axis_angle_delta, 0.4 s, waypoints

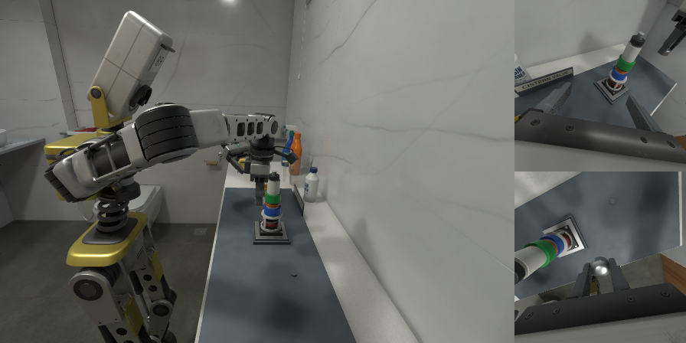R 465 -111 217, -1 0 -100, -15 -99 0, 31. L 450 185 205, 62 -62 -48, -71 -70 0, 100. Base. Camera 414 -752 539, 6 93 -35, 100 -5 4

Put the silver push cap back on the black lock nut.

right position: 1.4 3.1 9.8; rotation: 0.00 0.00 1.00 25.4; gripper: 2.0
left position: 0.0 0.0 0.0
